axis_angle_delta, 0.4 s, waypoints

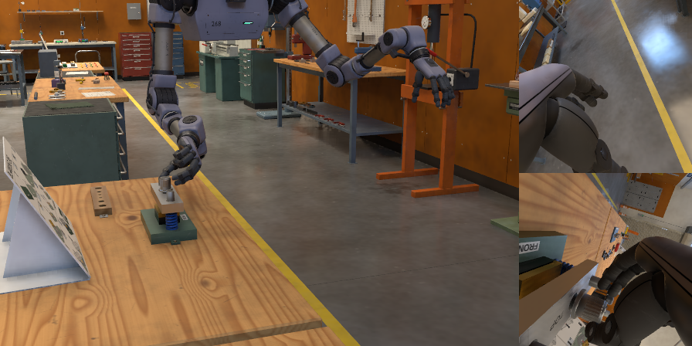R 509 -420 142, 27 -87 -42, 95 30 -2, 41, tips 15 19 124, 23 75 125, 5 75 126, -11 40 66, -27 38 59. L 593 425 293, 0 0 -100, -100 0 0, 96, tips 15 12 123, 26 -105 124, 5 -106 125, -16 -106 122, -40 -102 103. Base. Camera 2068 -1019 571, -85 47 -25, 49 87 -1

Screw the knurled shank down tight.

right position: -0.5 1.3 2.1; rotation: 0.64 0.55 0.53 9.5; gripper: 4.4; thumb: 0.0 -0.1 0.0; index: 0.0 0.1 0.0; middle: 0.0 0.0 0.0; ring: 0.0 0.0 0.0; little: 0.0 0.0 0.0
left position: 0.0 0.0 0.0
base: 0.0 0.0 0.0
